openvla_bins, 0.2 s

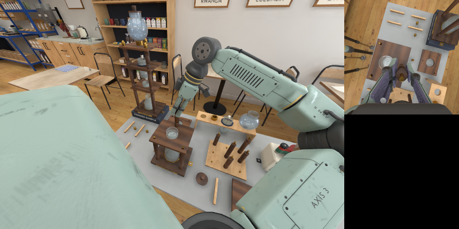R 18 -19 494, -34 67 66, 13 -66 74, 20. Base. Head 48 42. Camera 615, 0 -75 -67

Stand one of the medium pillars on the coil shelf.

128 129 128 128 128 128 29 128 128 128 128 128
